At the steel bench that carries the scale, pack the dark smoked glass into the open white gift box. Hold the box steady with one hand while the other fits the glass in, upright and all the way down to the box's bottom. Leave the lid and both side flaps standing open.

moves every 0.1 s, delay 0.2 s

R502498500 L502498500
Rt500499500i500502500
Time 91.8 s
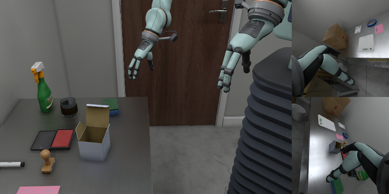C531 R497608476500600500431500428081t513490603i518589604m503590605e535508535 L545561375500600500570500572080t513510603i518411604m503411605e622527347

R502498501t500493497i500508496m500505498
Rt500487493i500514492m500511494 L502499500
Rt499484489i500518487m500516489
Rt499486489i500515489m500515488
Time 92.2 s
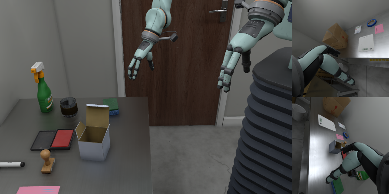C531 R497608476500600500431500428081t512483601i518594602m503594603e535508535 L545560375500600500569500572080t513510603i518411604m503411605e622527347

Rt499491492i500510492m500511491
Ri500505495
Rt501498498
hold
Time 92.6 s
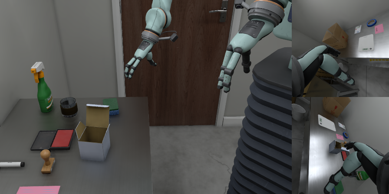C531 R497608476500600500431500428081t512470590i518610591m503610591e535508535 L545561375500600500569500572080t513510603i518411604m503411605e622527347

R501498501499501499500
R500499501497504496500
R498499501492510491500
R493498499485515486500
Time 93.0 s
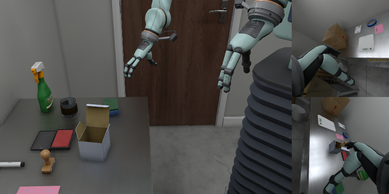C531 R497608476503600498429501430081t513469589i518610589m503611591e535508536 L545561375500600500570500572080t513510603i518411604m503411605e622527347

R488495493478520482500
R480490487472523481500
R470483482466525483500e495521502
R461477481463526487500e493522499
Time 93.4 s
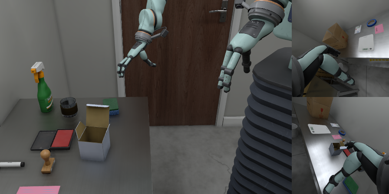C531 R489605471524586456410503457081t513469589i518610589m503611591e535514538 L545560375500600500570500572080t513510603i518411604m503411605e622527347

R454472484464526492500e491520495
R452472490467525496500e491517493
R457474496472522499500e491516492
R467479501480517501500e493511493
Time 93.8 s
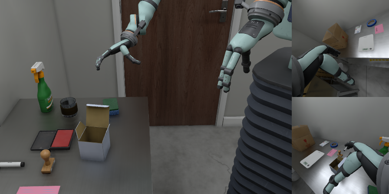C531 R471594464510553416401501489081t513469589i518610589m503611591e531521536 L545561375500600500569500572080t513510603i518411604m503411605e622527347

R480486502488511501500e495508495
R492493501495505501500e497505497
hold
hold
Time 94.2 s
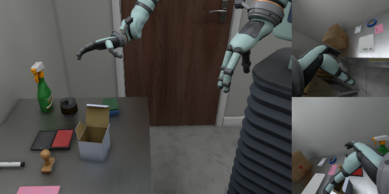C531 R460588464494534406400500506081t513469589i518610589m503611591e529524534 L545560375500600500569500572080t513510603i518411604m503411605e622527347

hold
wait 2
R503498500
R504497500
hold
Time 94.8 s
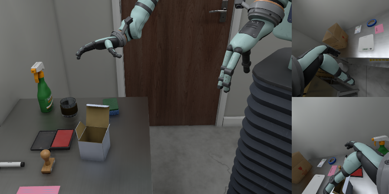C531 R460588464494534406400500507081t513469589i518610589m503611591e529524534 L545561375500600500569500572080t513510603i518411604m503411605e622527347

R503497500
hold
hold
hold
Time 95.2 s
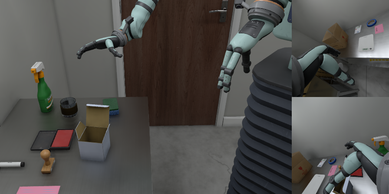C531 R460587464494534406400500507081t513469589i518610589m503611591e529524534 L545561375500600500570500572080t513510603i518411604m503411605e622527347

R501501500 L501501500
R501505500e500509500 L502506500e500499500
R502510500e501514501 L502511500e500500499
R502515500e500519501 L502515500e499507499
R501518500e500521500 L501518500e499510499
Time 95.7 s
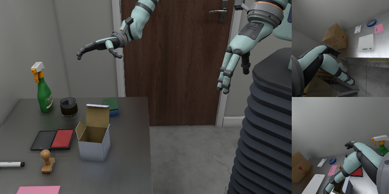C531 R460590464494534406400500507081t513469589i518610589m503611591e529527535 L545563375500600500569500572080t513510603i518411604m503411605e622527346

R501520500500500500500e499523500 L501521500e498512499
R502524500e499526499 L502524500e498517499
R502519499e499521499 L502519499e498515498
R502518499e499520499 L502518499e497515499
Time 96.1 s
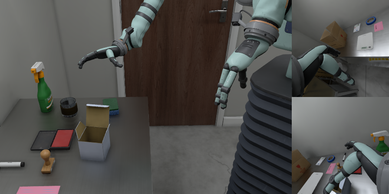C531 R460600464494535406400500507081t513469589i518610589m503611591e529538535 L545573375500600500569500572080t513510603i518411604m503411605e622533346

R502519500e499520499 L502519500e497516499
R502515500e499517499 L501516501e497513499
R501515500500500500500e499517499 L501516500e496514499
R502521500e498521498 L502521500e496518498
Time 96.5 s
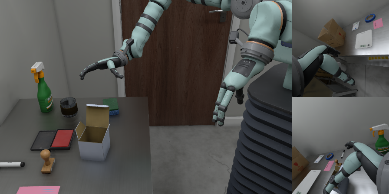C531 R460609464494534406400500507081t513469589i518610589m503611591e528546534 L545582374500600500569500572080t513510603i518411604m503411605e621539345

R502520500e498520497 L502520500e497517497
R501520500e497520497 L501521500501500500500e496517497
R501521500e497520497 L501521500e496517497
R502518500e497518497 L502518500e496516497
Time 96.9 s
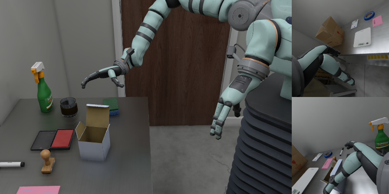C531 R460619464494535406400501507081t513469589i518610589m503611591e528554533 L545592374500600500569500572080t513510603i518411604m503411605e620547343

R502517500e497517497 L502518500e496515497
R502516500500500500500e497517496 L502517500e495515498
R502518500e497518496 L502518500e495515497
R502521500e496519495 L502521500e494516497
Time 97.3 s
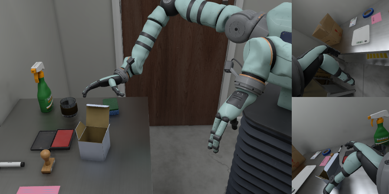C531 R460628464494535406400500507081t513469589i518610589m503611591e526561531 L545601374500600501569499572080t513510603i518411604m503411605e618554341

R501520500e495518494 L501520500e494516497
R501518500e495516494 L501518500e494515497
R502517500e496516494 L502518500e495513498
R502517500e495516494 L502518500e494512498
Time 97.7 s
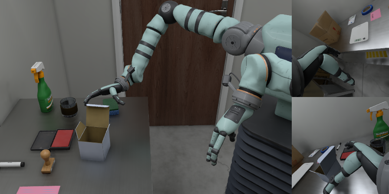C531 R460638464494535406400501507081t513469589i518610589m503611591e525569529 L545611374500600501569499572080t513510603i518411604m503411605e616561340

R502516500e495515493 L502516501e494510498
R502513500e495511491 L502513501e495509499
R502509500e496507491 L502509500499500500500e496506499
R501502500499500501500e498504495 L502503500e498498501
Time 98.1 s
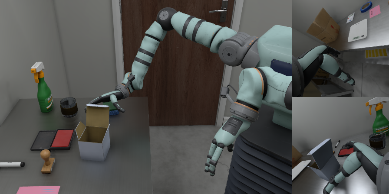C531 R461646464494535407400501507081t513469589i518610589m503611591e523574525 L545619375500600501570499572080t513510603i518411604m503411605e615565339

L502499501e500494502
Le499497502
hold
hold
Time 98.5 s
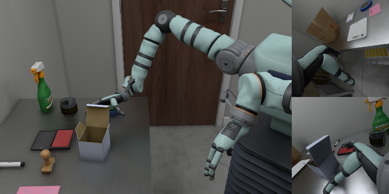C531 R460647464494534406400500507081t513469589i518610589m503611591e522574524 L545620375500600500570500572080t513510603i518411604m503411605e615563339

R501499499 L501500499
R501501496
R501506490
R500511483
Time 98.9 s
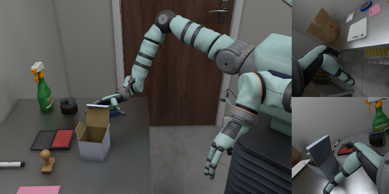C531 R460647464494534406400500507081t513469589i518610589m503611591e522574524 L545620375500600500570500572080t513510603i518411604m503411605e615563339

R499514477
R499514475
R499511475
R500508478
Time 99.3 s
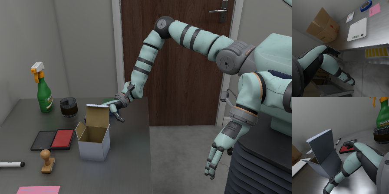C531 R459653455494534406400500507081t513469589i518610589m503611591e520585525 L545620375500600500570500572080t513510603i518411604m503411605e614563339

R501505482
R502504485
R504502489
R505501494
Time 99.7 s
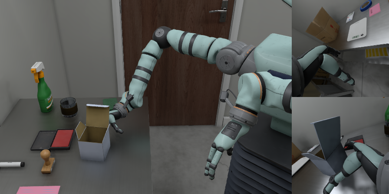C531 R459657446494534406400500507081t513469589i518610589m503611591e519593524 L545620375500600500570500572080t513510603i518411604m503411605e614563339

R504500498501500500500
hold
hold
Rt497503503
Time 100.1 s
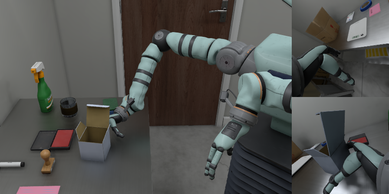C531 R460658444494535406400500507081t513469589i518610589m503611591e519593524 L545620375500600500570500572080t513510603i518411604m503411605e614563339

Rt497506505
Rt498508506
Rt499506504
Rt500508505
Rt500508505
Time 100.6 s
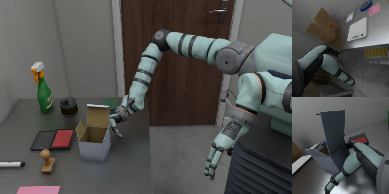C531 R460658444494535406400500507081t510475594i518610589m503611591e519593524 L545620375500600500570500572080t513510603i518411604m503411605e614563339

Rt501508505
Rt501509504
Rt500509504
Rt500509504
